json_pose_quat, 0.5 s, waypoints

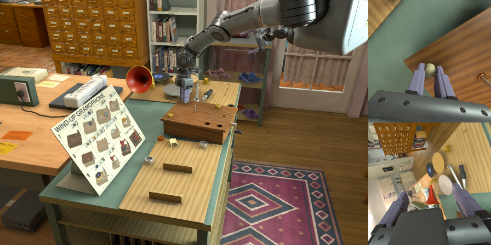R 506 -258 345, 88 -2 -47, -47 -7 -88, 94. L 620 106 113, 0 1 -100, -94 35 0, 23. Base. Camera -389 1195 798, 60 -64 -49, -73 -68 -1
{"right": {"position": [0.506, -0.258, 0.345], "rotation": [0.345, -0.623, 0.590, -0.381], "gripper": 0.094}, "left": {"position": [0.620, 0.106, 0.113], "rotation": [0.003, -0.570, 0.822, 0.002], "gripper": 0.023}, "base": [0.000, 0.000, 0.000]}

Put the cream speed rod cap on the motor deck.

{"right": {"position": [0.505, -0.258, 0.345]}, "left": {"position": [0.620, 0.106, 0.114], "rotation": [-0.001, -0.570, 0.822, 0.001], "gripper": 0.038}}
